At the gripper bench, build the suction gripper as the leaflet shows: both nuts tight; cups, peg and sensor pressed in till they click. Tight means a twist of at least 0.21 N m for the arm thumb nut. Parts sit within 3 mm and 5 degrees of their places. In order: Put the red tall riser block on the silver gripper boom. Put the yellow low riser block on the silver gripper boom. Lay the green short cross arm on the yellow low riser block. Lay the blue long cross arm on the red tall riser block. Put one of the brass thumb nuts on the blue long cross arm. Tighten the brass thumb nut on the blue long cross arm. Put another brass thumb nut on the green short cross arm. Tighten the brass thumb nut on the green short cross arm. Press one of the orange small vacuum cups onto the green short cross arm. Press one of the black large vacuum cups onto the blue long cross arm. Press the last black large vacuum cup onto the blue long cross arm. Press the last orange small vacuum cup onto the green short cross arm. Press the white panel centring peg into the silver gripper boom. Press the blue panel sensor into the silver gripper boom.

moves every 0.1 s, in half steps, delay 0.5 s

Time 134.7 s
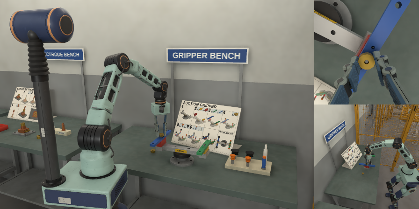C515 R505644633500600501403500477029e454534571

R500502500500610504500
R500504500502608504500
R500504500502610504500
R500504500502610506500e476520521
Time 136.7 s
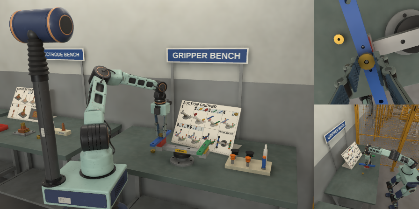C515 R504644633501600501589499455029e430552588

hold
hold
R502506499500504500518
hold
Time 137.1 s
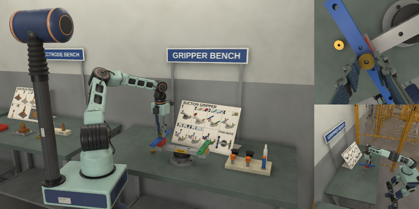C515 R504644633501600501572500431029e429555589

hold
hold
hold
hold
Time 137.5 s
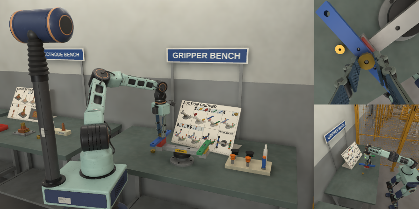C515 R504644633500600500566500425029e429555590

R500482500
R496464502501498502505
R489452515501492502500
R477456533500486500500e494496496
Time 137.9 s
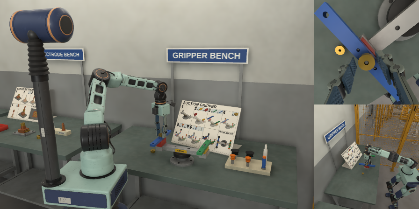C515 R504644633501600500564500424046e429555590

R461478557499476498500e489510505
R449504572500468500500e492520512
R458536560500466500500
R473564539502464499500
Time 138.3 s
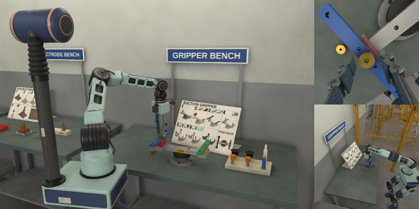C515 R504640633500600501565500424047e429554589

R486586519502464499500
R496598506502466499500
R500592500502472499500
R500574500500476500500
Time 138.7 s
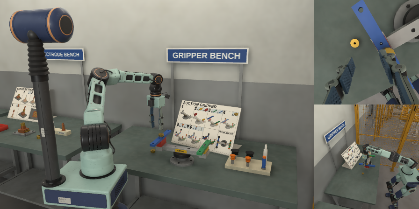C515 R496635645500600500577500436052e427555590

R500550500500484500500e502526510
R500532500502490499500
R500514500
hold
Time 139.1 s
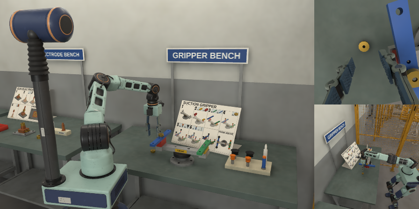C515 R492650650500600500590500456052e428562593

hold
R494512507500498500490
R487524512
R490538508
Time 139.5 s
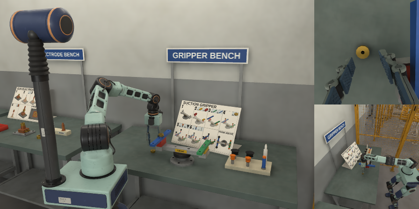C515 R493665650500600500596500472052e428567596

R497546503
R502540499
R500526500
hold
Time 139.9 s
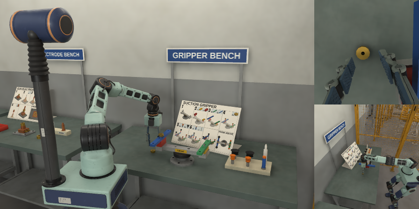C515 R492667651500600500596500473050e428568596

hold
R500500500
R500500500500500500477
hold
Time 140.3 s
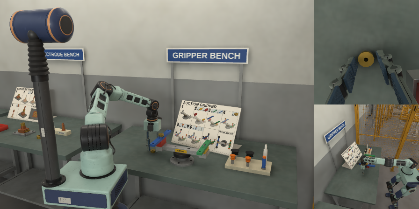C515 R491676652500600500596500473042e429573598

hold
hold
hold
hold
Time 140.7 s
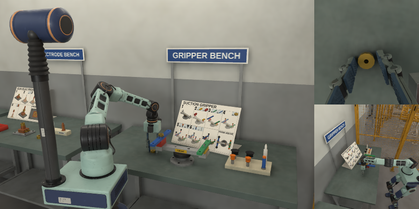C515 R491677652500600500596500473042e429573598

hold
hold
R500486500
R500468500500498500500
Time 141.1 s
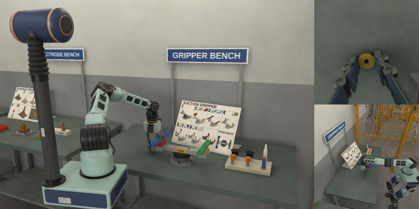C515 R491677652500600500596500473031e429573598

R500442500500492500500
R500418500500486500500e494462485
R499402498500478500500
R501394497499472498500
R506394498499470498500
R509400494498470501500
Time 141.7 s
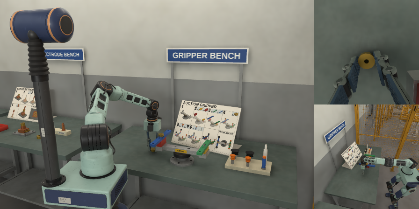C515 R491674652500600500597500474031e429571597

R521416487498470501500
R533434480500470500500
R544452471502470499500e524476486
R557466464502468499500
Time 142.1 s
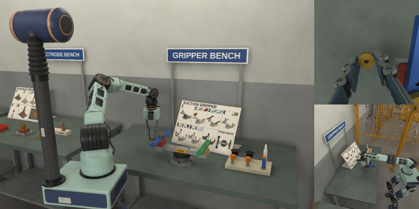C515 R491653652500600501599500489031e428561593

R571486456499468498500
R583502449499470498500
R588510445499472498500
R591512442499470498500
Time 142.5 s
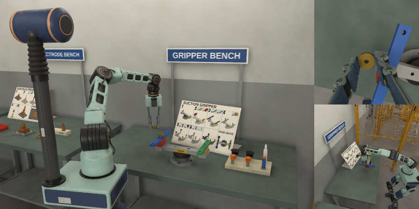C515 R495635649500600500599500512031e432552588

R593514441501470497500
R593514443501470497500e560504493
R594514440501470497500e562510494
R593516441499470498500
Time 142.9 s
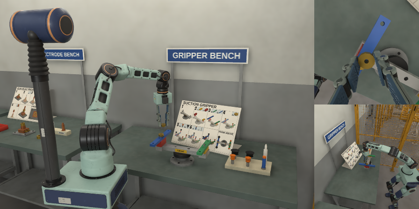C515 R510631639500600500593500536031e440548585

R591516442499470498500
R591512444501470497500
R579510451501474497500
R563510459501478497500
